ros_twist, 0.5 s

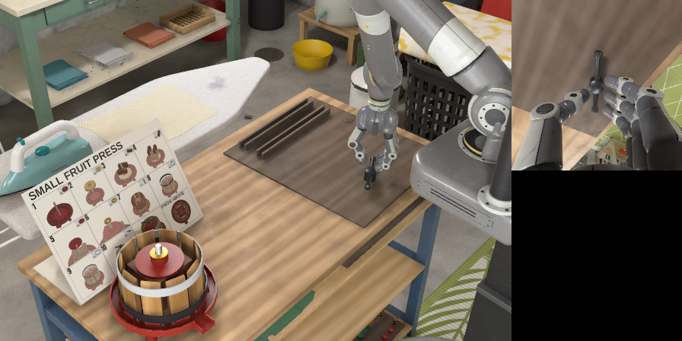R 442 -90 83, -1 0 -100, -83 -56 0, 25, tips 0 -25 176, 30 21 178, 0 23 178, -30 22 178. Base. Camera -522 1233 1266, 59 -53 -61, -67 -74 0

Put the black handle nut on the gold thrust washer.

twist: {linear: {x: 0.001, y: 0.000, z: -0.009}, angular: {x: -0.01, y: 0.00, z: -0.02}}
gripper: {position: 0.048}
thumb: {thumb_x: 0.000, thumb_y: 0.000, thumb_z: 0.000}
index: {index_x: 0.000, index_y: 0.017, index_z: 0.001}
middle: {middle_x: 0.000, middle_y: 0.000, middle_z: 0.000}
ring: {ring_x: 0.000, ring_y: 0.018, ring_z: 0.001}
cmd_vel: {linear: {x: 0.000, y: 0.000}, angular: {z: 0.000}}
